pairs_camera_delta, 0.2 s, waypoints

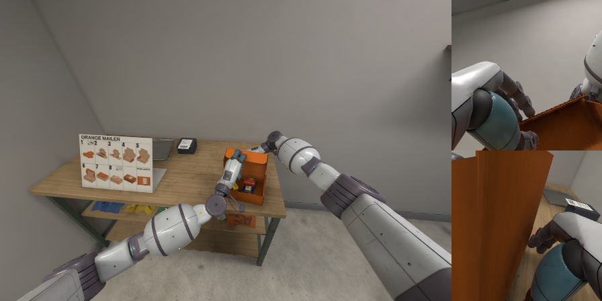R 114 118 905, -23 90 37, -95 -29 9, 119, tips 21 -14 152, 29 130 154, 6 130 155. L 80 52 743, 42 -29 86, -6 94 34, 24, tips 21 -37 153, 33 -80 154, 6 -82 154. Base. Head 5 37. Camera 1534, 0 -80 -60

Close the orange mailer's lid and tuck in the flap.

R: position x=+0 y=+0 z=+0 thumb thumb_x=+0 thumb_y=+0 thumb_z=+1 index index_x=+1 index_y=+1 index_z=+0 middle middle_x=+0 middle_y=+0 middle_z=+0 | L: position x=-1 y=+4 z=-3 rotation rx=-1.5 ry=-0.7 rz=+0.1 grip=+24 thumb thumb_x=+0 thumb_y=+11 thumb_z=+1 index index_x=-3 index_y=-17 index_z=-2 middle middle_x=+0 middle_y=-14 middle_z=+0 | base forward=+0 left=+0 turn_left=+0.0
